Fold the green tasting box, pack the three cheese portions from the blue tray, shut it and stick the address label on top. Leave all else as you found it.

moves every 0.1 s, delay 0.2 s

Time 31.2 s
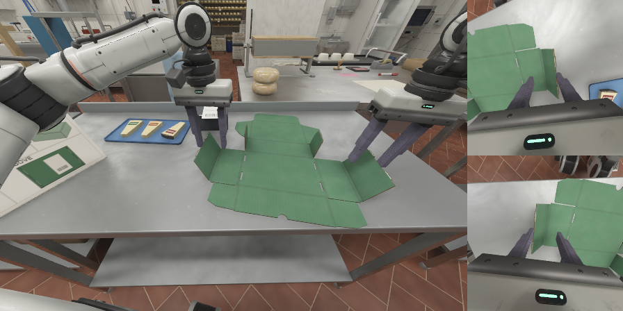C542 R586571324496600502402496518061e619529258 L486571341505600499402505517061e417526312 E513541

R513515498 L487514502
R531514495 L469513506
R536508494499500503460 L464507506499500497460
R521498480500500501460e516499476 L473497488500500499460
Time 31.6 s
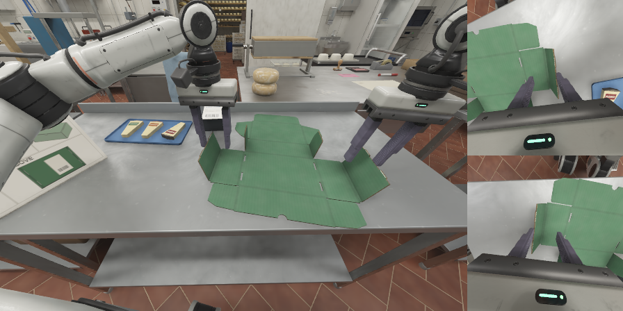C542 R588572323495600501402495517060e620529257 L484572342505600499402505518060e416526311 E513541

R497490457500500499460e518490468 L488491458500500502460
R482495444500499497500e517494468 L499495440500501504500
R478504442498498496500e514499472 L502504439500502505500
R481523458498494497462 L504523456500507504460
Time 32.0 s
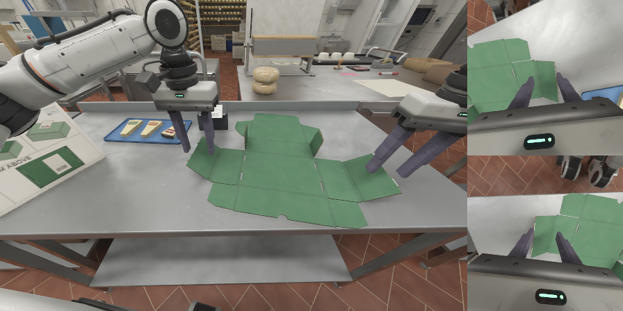C542 R591570311496600502402496517049e625528248 L477571331504600500402504518053e407526308 E513541

R487545482498487499500 L506546479499513502479
R493545497498488500500 L505544494498512500500e499517502
R497522500 L503521499e498507500
L501503499
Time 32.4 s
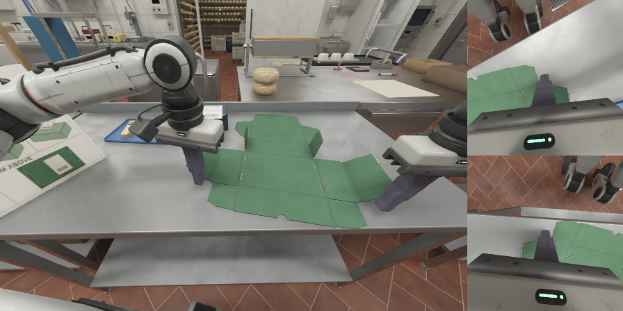C542 R583584297500600500400500504000e629531239 L479584315499600500405499530000e406529307 E513541

L500500500500500500500
R500500501500499500500
R499505500 L501505500
R497512500 L503512499
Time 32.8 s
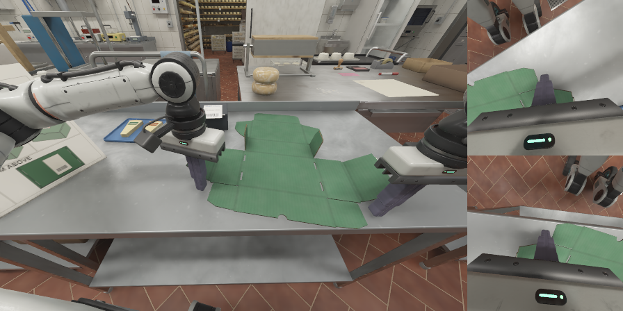C542 R583586297500600500400500502000e630533240 L479586315500600500406500533000e406531307 E513541

R493512501 L507512498
R488505503 L511505498
R488500503504500500500 L511500498503500499500
R492496502509500499500 L507496499509500498500
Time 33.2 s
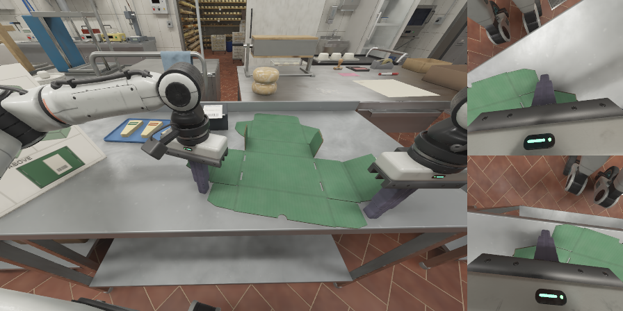C542 R581589297501600500400501502000e629534242 L482589315499600500406499533000e408532309 E513541

R494491501514500499500 L506491499514500496500
R493488501518499499500 L507487499517501495500
R491486501515504501500 L509485498513496495500
R488484501507511504500 L511484497506489494500
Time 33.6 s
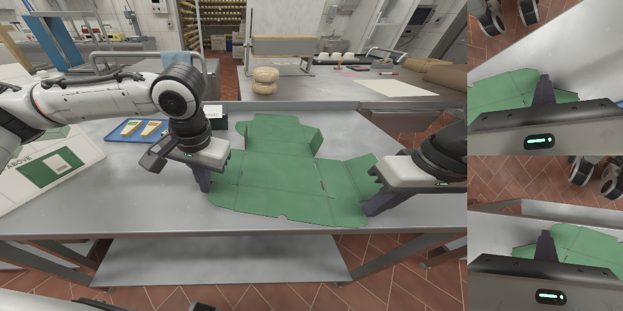C542 R580587297505599514400504503000e630534238 L482587315501599515405496532000e408531308 E513541

R486484502502512509500 L514484496499488490500
R483484502500508515500e502497493 L517484496495492485500
R480488503498503519500e503499490 L520487496492497483500
R477492504496498519500 L523492496490502484500
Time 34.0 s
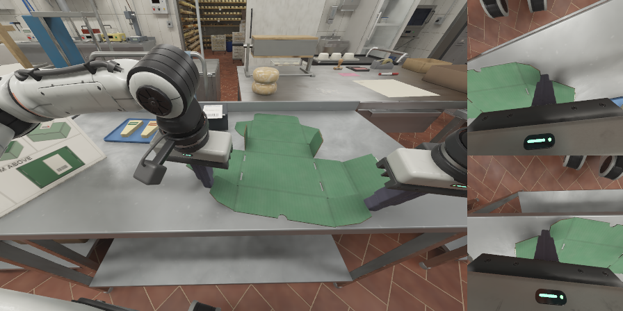C542 R576579298499597524402494519000e632532234 L486579313510597522402506516000e407527307 E513541

R477495505494496515500 L523495497489504488500
R479493504492496509500 L521493497489503494500
R479493503491497505500 L520493496490503498500
R479495504491497504500 L521495496490503499500
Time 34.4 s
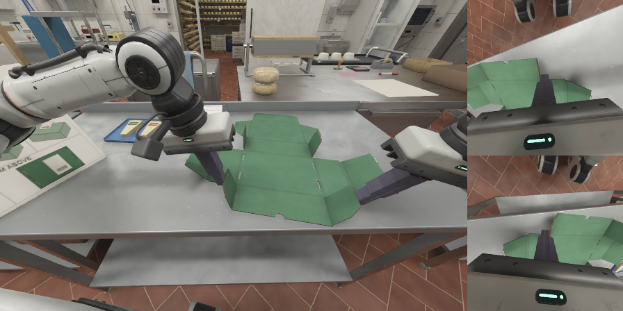C542 R566576299477596515405475517000e631532237 L496576312526596506405525517000e406531307 E513541

R479498504493498503500 L521498497493502499500
R479502503 L521501497e520497507
R480508503 L521507496e517499506
R481516503 L520515497e514502505
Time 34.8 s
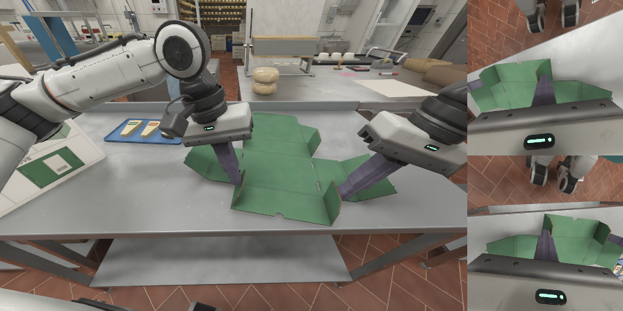C542 R557575301473596504405473517000e626531247 L505575310527596495405527517000e415530311 E513541

R484523503 L516523497e512507504
R488527502e498508505 L511527498
R492524501 L507524499
R496518501 L504518499
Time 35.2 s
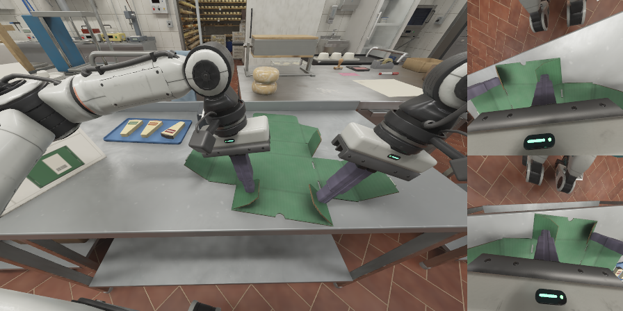C542 R551581302473596505405473517000e624532251 L511581309527596495405527517000e419531313 E513541

R499512500 L502512500
L501507500499500500500
R500491500499500498500 L501495500
R502466500498500495540 L500475500499500501500
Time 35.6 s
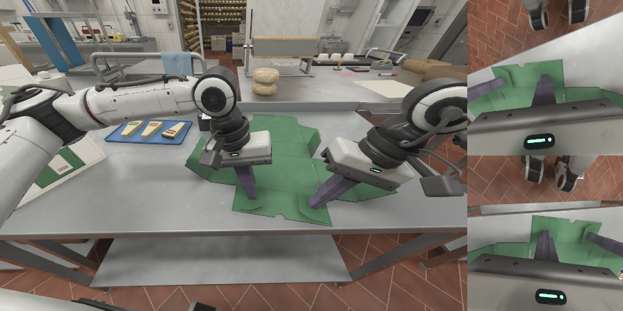C542 R549588303473596506405473516000e624535252 L513587309528596496406528517000e421535314 E513541

R504448500499503494540 L500457502
R506448500499506493540e489467507 L501453505501500501500
R507465501497516494540 L508465516
R507484501496529496540 L517481529
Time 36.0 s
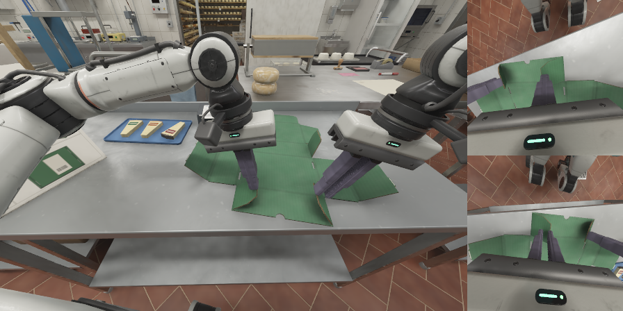C542 R551570302482598504404481521035e620525255 L513572310526596495405527517000e423527313 E513541

R507497501496537497540 L522495538
R507500501496540498540 L524502541
R507501500496540498536 L521513538
R509502501496540497500 L518525531
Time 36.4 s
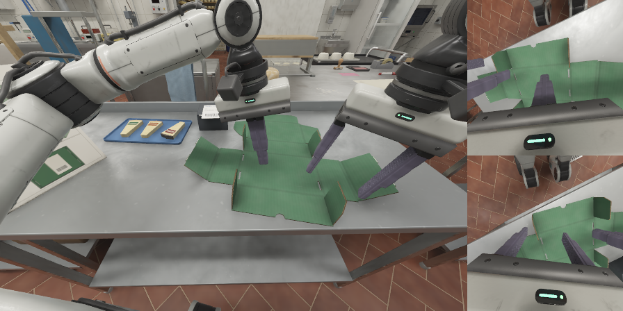C542 R553565303489599505421488560103e618520255 L520567322526597495405526517000e431525314 E513541

R509503501496539497500e497490499 L512536521
R509502501496539497500e498490498 L505544510
R509502501496540498500e497492500 L501535502
R508502501496540498500e497493500 L500516500
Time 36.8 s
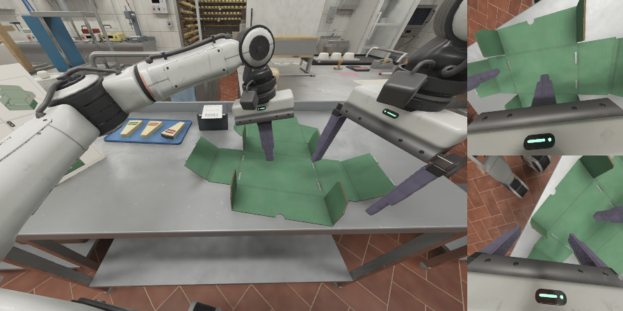C542 R557566303496600504469495595128e617517255 L527579333525597495405526517000e440530315 E513541

R506502500497529498500
R503501500499512499500
hold
R500500500500500500500
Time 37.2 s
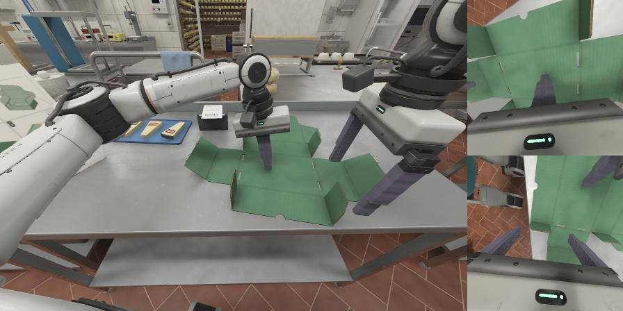C542 R560567303500600500517500598128e616514255 L527586334526597495405526517000e439535316 E513541

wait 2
R499507501502500500500 L499504500
R497518502503499499500 L497510501
R498526503504499499500 L497514501
R499528504505500499500 L498516501e496505500
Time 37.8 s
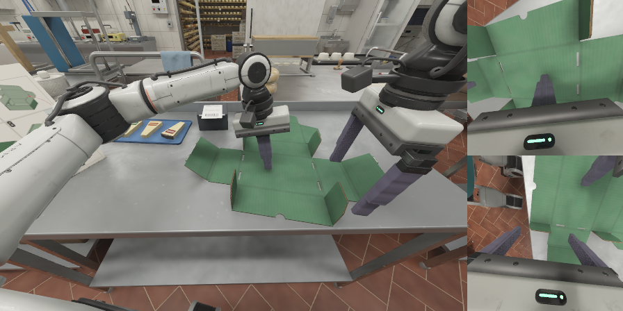C542 R560569303500600502518498598128e617515255 L527587334526596496405526517000e438536316 E513541

R501521506504500500500 L498517500
R502510510503500500500
R502501511 L498517500499499502500
R501494509
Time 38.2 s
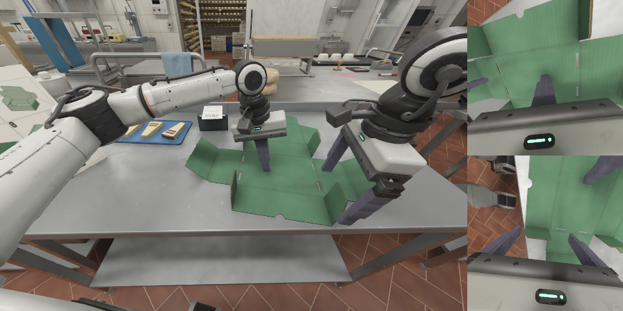C542 R559579305501600507517492598128e618519256 L527589334527596496405528517000e437536316 E513541

R502488511
R503485515
R503484518
R503485521
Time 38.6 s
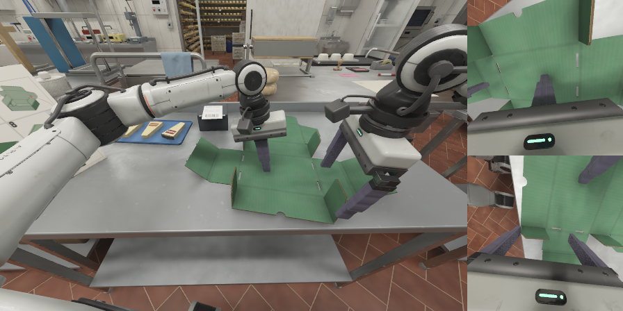C542 R560577308501600508517492598128e617518257 L527589334527596496405528517000e437536316 E513541

R504488524
R505491526
R505494528
R505497529
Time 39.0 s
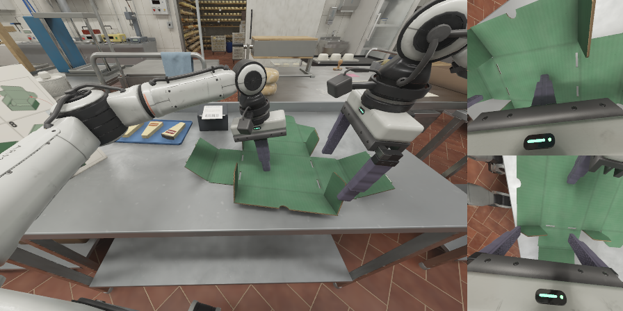C542 R561570315501600507517493598128e614516260 L526589335527596497405527516000e437536317 E513541

R505502528
R505506527
R505509524
R504512521
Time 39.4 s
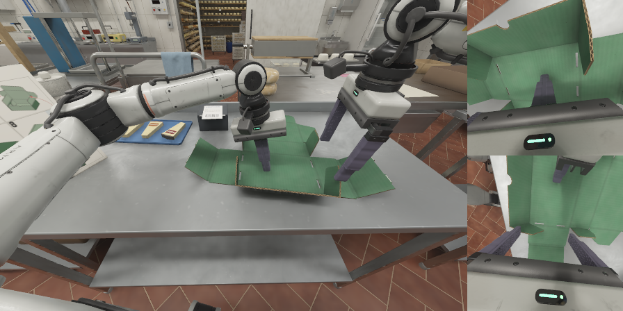C542 R563567326501600506517494598128e608515266 L527589335527596497405527516000e437536317 E513541

R506509527
R507504539
R508504546
R507510544
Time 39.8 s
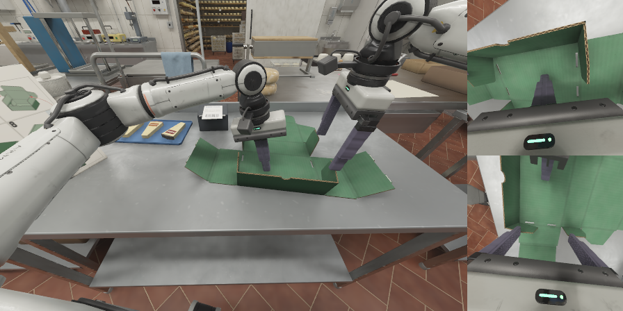C542 R564568334501600506517494598128e605516269 L527589335527596497405527516000e437536317 E513541

R505525530
R502538513e501513503
R500534500
R499516492
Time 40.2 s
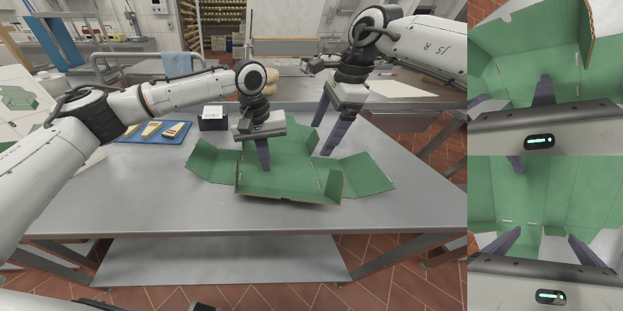C542 R567576351501600508517492598128e595521277 L526589335527596497405527516000e437536316 E513541

R499503489
R498497489496500501500
R497490488494500501500
R496484485493499501500
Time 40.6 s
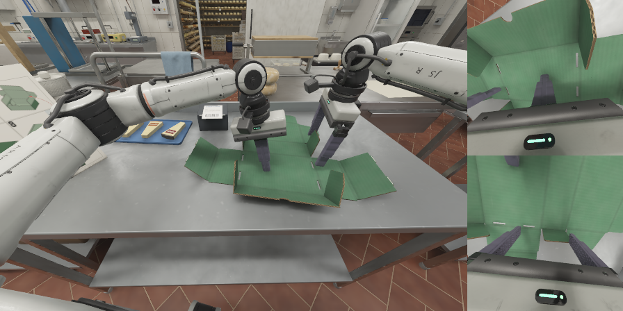C542 R567581349502599511517489598128e599521275 L526589334527596496405527517000e437536316 E513541

R496479479492499501500
R495477471490500502500
R495480468488500502500
R495489468487500502500
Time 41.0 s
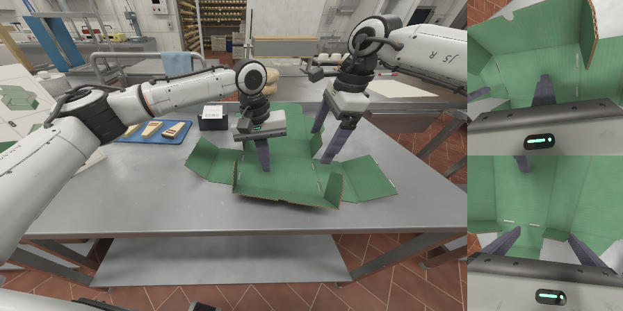C542 R566572342501600504517496598128e599517273 L526589334527596496405527517000e437536316 E513541

R495497470487500502500
R496501470486499502500e499494498
R496507471488499502500e503495496
R496514474e510501493
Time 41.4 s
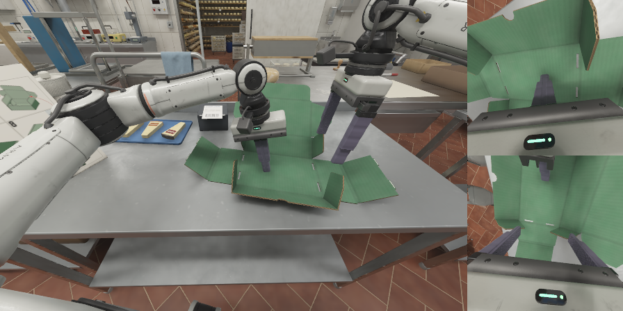C542 R564565332499600494518506598128e600515272 L526589334527596496405527517000e437536317 E513541

R497518477498500500500
R498519479503500499500
R500516490504500499500
R503511506503500500500
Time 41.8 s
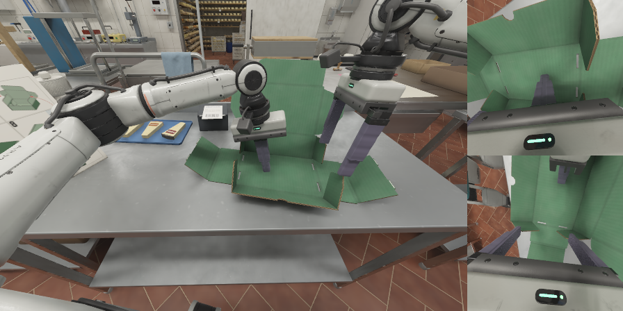C541 R562567321499600492517508598128e607512265 L526589334527596496405527517000e438536317 E513541

R504508519503500500500
R504508523504500500460
R504511520503500499460
R503515512501500500460
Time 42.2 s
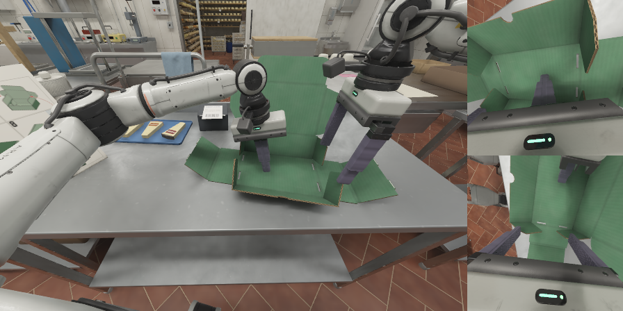C541 R563567322500600499517501599128e608512265 L526589334527596496405527517000e438536317 E513541

R502520506
R501523502499500500460
R501524501498500500460
R501524501497501501460
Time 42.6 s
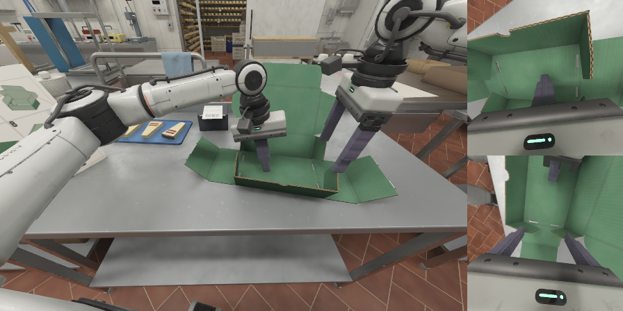C541 R563568328500600504517496599098e607513266 L526589334527596496405527517000e438536317 E513541

R501522500498501501480
R502518500
R502518499
hold
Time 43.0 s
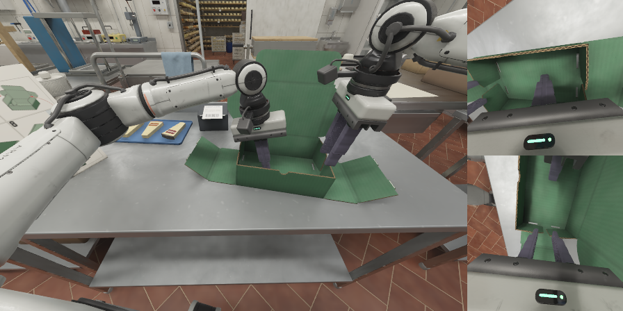C541 R563571327500600505517495598037e608514266 L526589334527596496405527517000e438536317 E513541

hold
R500517497497500500490 L499504501499501502500
R499517495 L497489501500502502500
R500515498 L494466501502501502500
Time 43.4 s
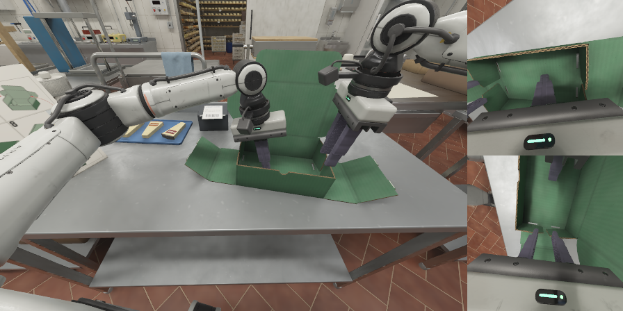C541 R563571327500600505517495598037e608515266 L526589334527596496405527517000e438536317 E513541

R500515498 L490447502505500502500e497468496
L480447504507500503500e488467494
L468457506507500503540e478474493
L455476509504500502540
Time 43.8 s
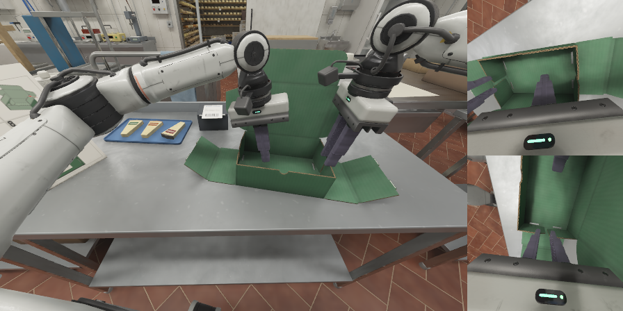C542 R563572326500600503517497599026e608514265 L522572334524597501405523520000e435525315 E513541

L446492511502500502540
L441501512502500502540
L441502511502500502540
L441503511502500502520e455506483
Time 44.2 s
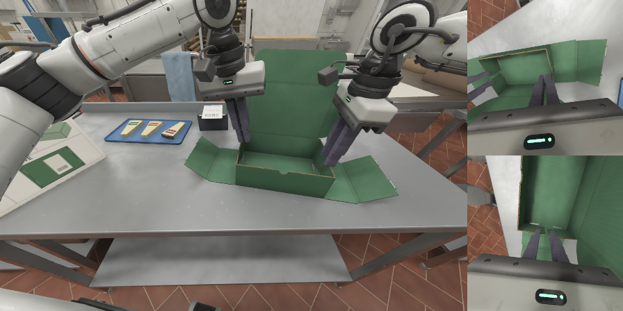C542 R563572326500600503517497599026e608514265 L502563338521597508404519521028e418523311 E513541

L441503512502500502500e457505480
L441502512502499502500
L443505511502499502500
L451519510
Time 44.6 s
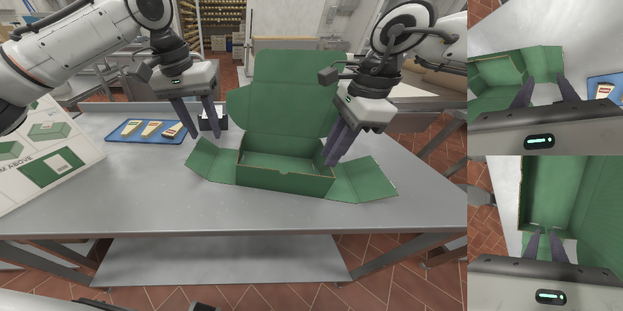C542 R563572326500600503517497599026e608514265 L475563343519597512404517522058e398527303 E513541

L462535508501500500500
L481549505500501499500
L498553502500501498500
L515534499499501495500e497509497
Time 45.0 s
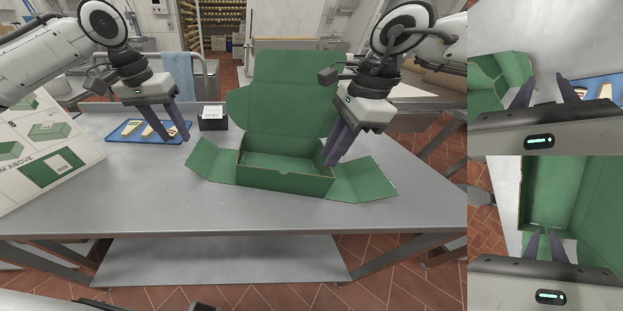C542 R563572326500600503517497599026e608515265 L456574346519597514404516522058e386535294 E513541

L527509496498501492500
L532496495498501491500
L531495495497501489500
L529496495495499485500
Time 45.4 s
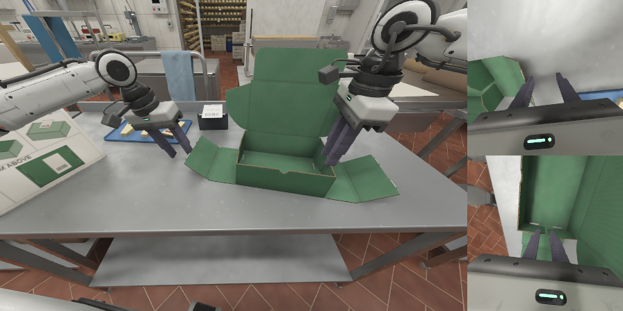C542 R563571326500600503517497599026e608514265 L461584345526596512405523523058e386536294 E513541

L527495494492495480500
L525494492489492476500
L524493492486491474500
L524493491484492473500
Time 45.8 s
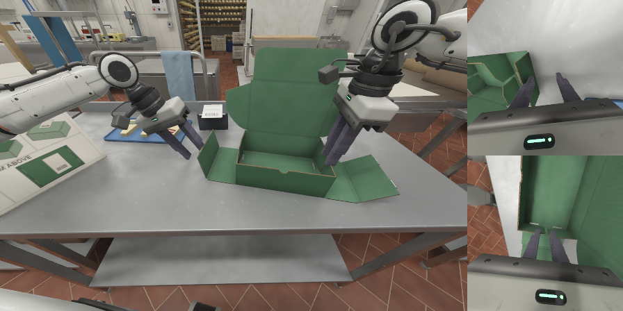C542 R563571326500600503517497599026e608514265 L475581342551586505414549515058e384541292 E513541

L524492492483493474500
L525492492484495477500
L526491493487497482500e501507500
L526491494493498491500e506503506
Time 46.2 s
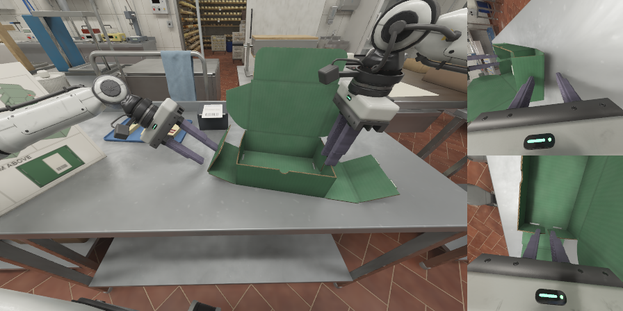C542 R563571325500600503516497599026e608514265 L485578338579561495439579491058e381547288 E513541

L527490495499500499500e509498511
L526491496502501504500
L525492497504502507500
L523495498506502510500
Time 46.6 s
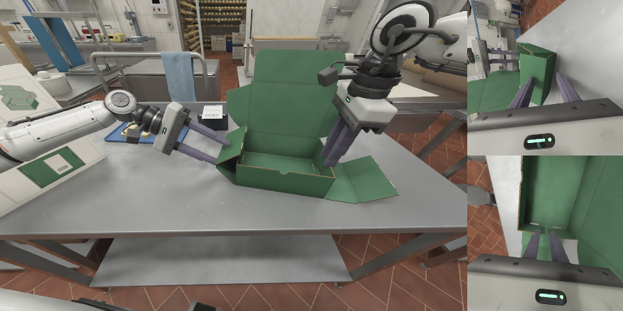C542 R563572326500600503517497599026e608514265 L495574336586550493450585482059e382548290 E513541

L522497499509503513500
L521501503514506520500
L519504506518508528500
L514507504520510532500
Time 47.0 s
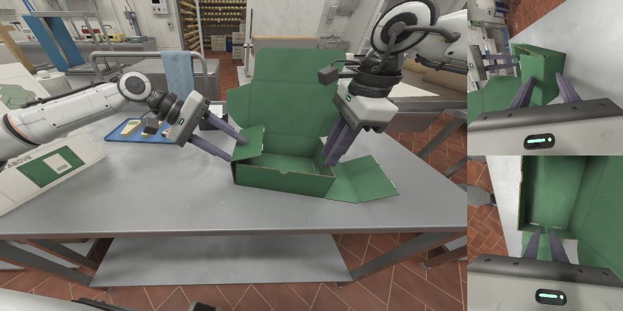C542 R563571326500600503517497599026e608514265 L506571334576565496435576495059e394540301 E513541

L508509500521510534486
L504511499518504534500e556458516
L502510499515497532472
L497510500513494525500
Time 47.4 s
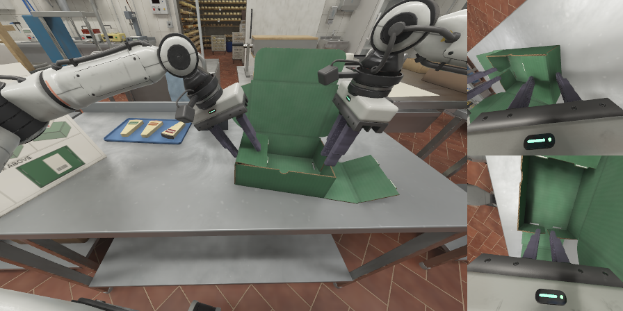C542 R563571326500600503517497599026e608514265 L511572335544589510411541521058e411528310 E513541

L498508499511496514500
L497508499510498507497
L495510498509499503490
L496514498508498502495
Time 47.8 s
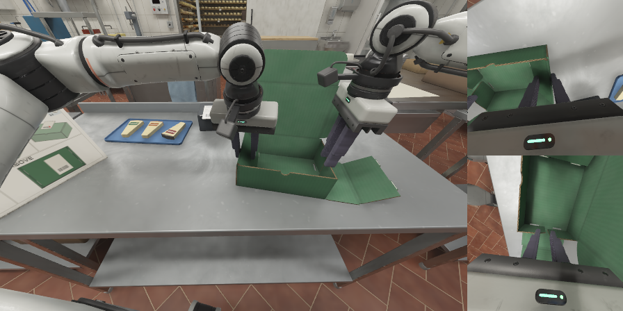C542 R563572325500600503517497599026e608515265 L509576335508595532402501519031e430516312 E513541

L498520496506498502490
L498525496503500502490
L496524498499501500483
L495519500497501497500
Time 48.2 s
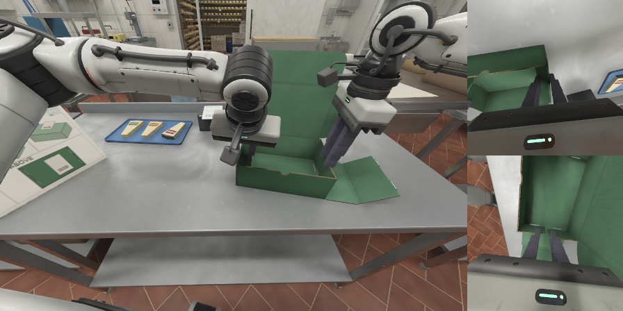C542 R562572326500600503517497599026e608515265 L508578335504589546401496516026e431515312 E513541

L496516499497502497500
L496515499497501500500
hold
hold
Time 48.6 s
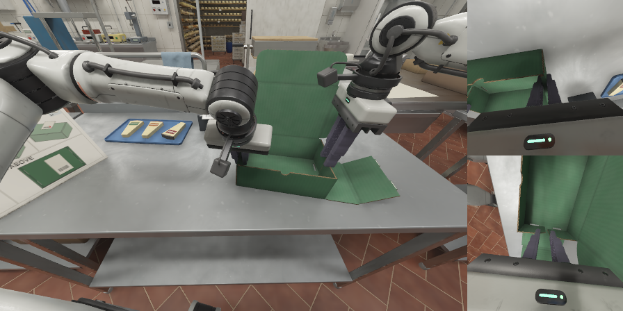C542 R562572326500600503517497599026e608515265 L506581335510588547402501520010e425518312 E513541

hold
hold
R501504499
R500492500499499499500
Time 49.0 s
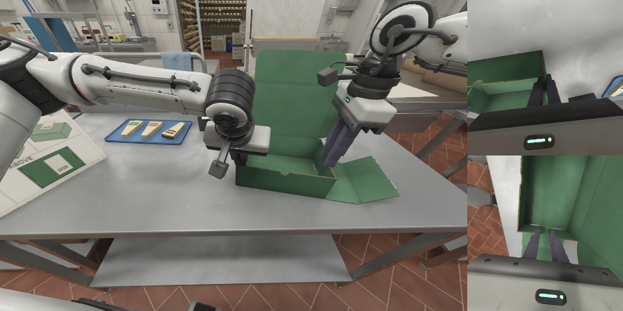C542 R562572326500600503517497599026e608515265 L506582335510588547402501519009e425518312 E513541

R493479502501493499500
R485470506504485500474
R477478509506473500500
R471491512507465500500e490496506
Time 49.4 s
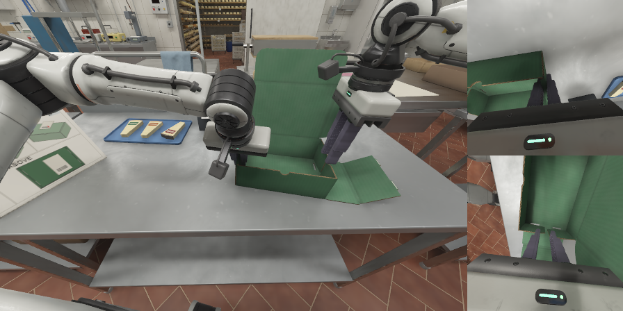C542 R560565326500600503510497599027e605511266 L506582335509588546402500519009e425518312 E513541

R468498513508461500500
R467498514508460501500
R466499514508460501500
R466499514508461501500
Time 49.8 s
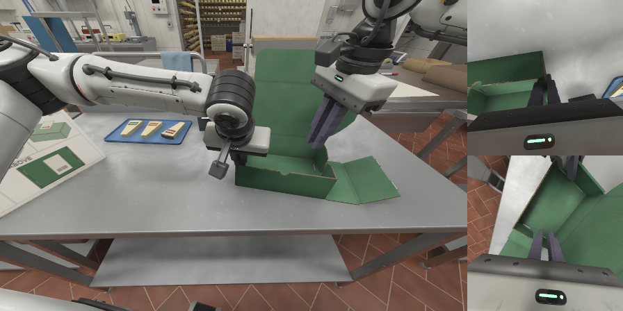C542 R548561331496599513458486590000e601511269 L506582335509588546402500519009e425518312 E513541

R466499513508461501500
R464500514508463500500
R456503518507470500500
R449507520505479500500
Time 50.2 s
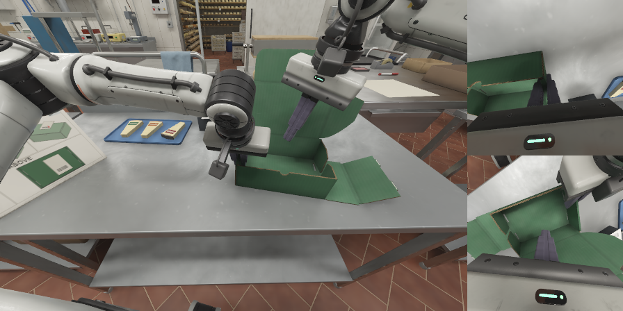C542 R535560336486597519420478555000e597514273 L506583335509588546402500519009e425518312 E513541

R449514520504484500500
R457520517503487501500e466508515
R475521511502493501500
R492520505501498500500 L497507499498500500503
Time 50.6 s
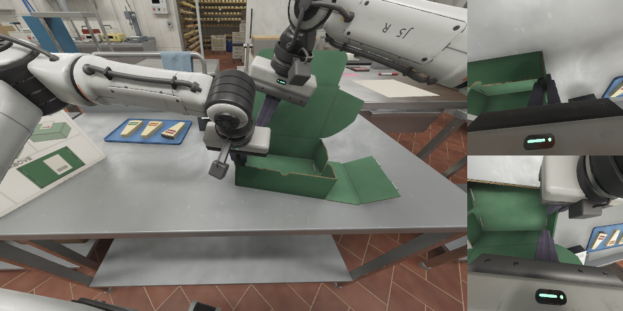C542 R512564345479596520405475518000e579518283 L506583335509588546402500519009e425518312 E513541

R500519501
R501526500
R501527500 L498506499
hold
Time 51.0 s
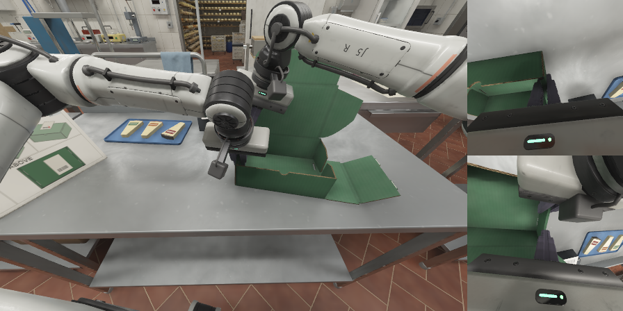C541 R508568347477595521405473514000e578520284 L506583335510588546402500519009e425519312 E513541

hold
hold
hold
L498504501
